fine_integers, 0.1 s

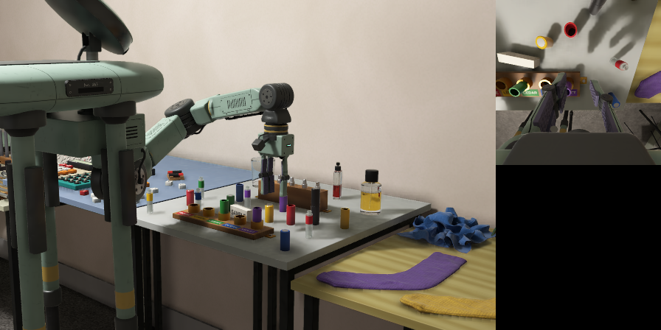R 528 -273 123, 0 0 -100, -9 -100 0, 41. Base. Camera -848 -1199 512, 79 58 -19, 60 -80 0
52780,-27334,12288,31354,-1448,-36,4068,0,0,0

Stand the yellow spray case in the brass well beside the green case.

56613,-30650,13350,31338,-1442,34,4069,-19,7,0
